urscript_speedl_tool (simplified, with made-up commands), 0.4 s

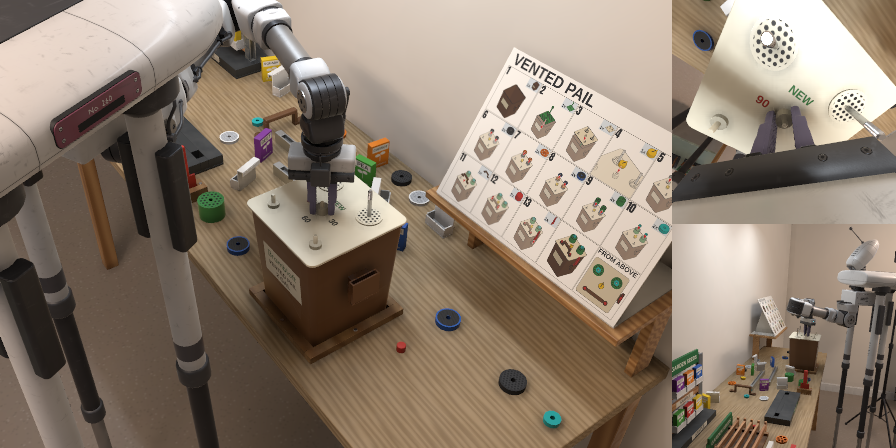R -12 865 1051, 0 100 0, 100 0 -7, 21. Base. Camera 1117, 1 65 76, 100 -1 0

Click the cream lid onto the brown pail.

speedl(in_tool([0.000, 0.000, 0.004, 0.01, 0.00, 0.00]), a=5)
rq_move(171)
set_base([0.000, 0.000, 0.000])
